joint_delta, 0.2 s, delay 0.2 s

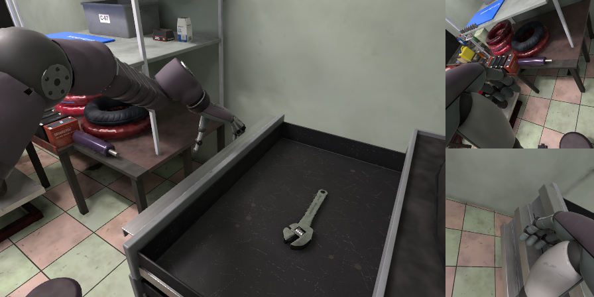R joints 20 37 -11 75 -57 43 80, 629 -654 217, 0 0 -100, 28 -96 0, 114, tips 15 -24 137, 21 109 141, 4 109 141, -13 110 136, -28 109 119. L joints -89 47 -70 80 10 55 25, 560 -73 474, 0 0 -100, -100 0 0, 114, tips 15 24 137, 21 -109 141, 4 -109 141, -13 -110 136, -28 -111 118. Torso joints 433. Camera -88 -544 648, 84 -15 -53, -18 -98 -1

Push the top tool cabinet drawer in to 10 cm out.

R581455490533525435428500l499504498 L500499500501500499499500
